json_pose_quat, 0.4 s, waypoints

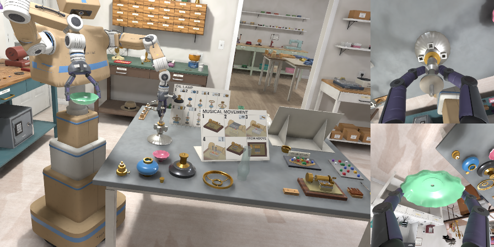R 425 -348 390, 38 -19 -90, 45 90 -1, 113, tips 0 -64 147, 0 65 147. L 484 211 178, 0 1 -100, 11 -99 -1, 21, tips 0 19 145, 0 -19 145. Base. Camera 1321 -1200 766, -40 84 -36, 88 46 10
{"right": {"position": [0.425, -0.348, 0.390], "rotation": [0.212, 0.223, 0.950, -0.052], "gripper": 0.113, "thumb": [0.000, -0.064, 0.147], "index": [0.000, 0.065, 0.147]}, "left": {"position": [0.484, 0.211, 0.178], "rotation": [0.004, -0.999, -0.053, 0.002], "gripper": 0.021, "thumb": [0.000, 0.019, 0.145], "index": [0.000, -0.019, 0.145]}, "base": [0.000, 0.000, 0.000]}

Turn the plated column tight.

{"right": {"position": [0.425, -0.347, 0.390], "gripper": 0.098, "thumb": [0.000, -0.053, 0.149], "index": [0.000, 0.049, 0.150]}, "left": {"position": [0.483, 0.211, 0.180], "rotation": [0.005, -0.999, -0.044, -0.002], "gripper": 0.008, "thumb": [0.000, 0.016, 0.144], "index": [0.000, -0.014, 0.144]}}
